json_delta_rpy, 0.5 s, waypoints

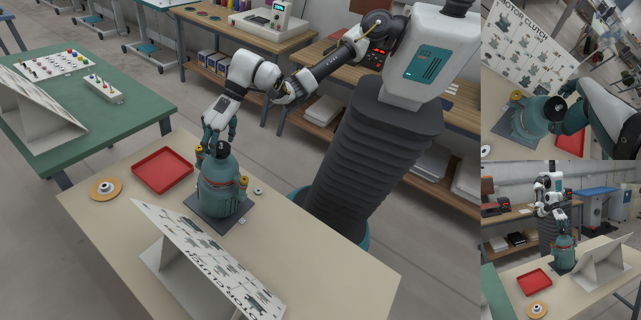R 561 -446 295, 0 0 -100, 98 -20 0, 65, tips 15 7 125, 24 86 126, 6 87 126, -10 40 66, -21 39 59. Base. Camera 1012 -185 770, -64 -28 -71, -47 88 8

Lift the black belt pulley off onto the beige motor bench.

{"arm": {"position": {"x": 0.0, "y": 0.0, "z": -10.0}, "rotation": {"roll": -0.2, "pitch": -0.2, "yaw": 0.0}, "grip": 0.38, "thumb": {"thumb_x": 1.0, "thumb_y": 20.8, "thumb_z": -1.8}, "index": {"index_x": -0.7, "index_y": -13.6, "index_z": -0.8}, "middle": {"middle_x": 0.0, "middle_y": -15.2, "middle_z": -2.5}, "ring": {"ring_x": 0.0, "ring_y": 0.0, "ring_z": -2.0}, "little": {"little_x": 0.0, "little_y": 1.0, "little_z": -2.0}}, "base": {"forward": 0.1, "left": 0.2, "turn_left": 0.0}}
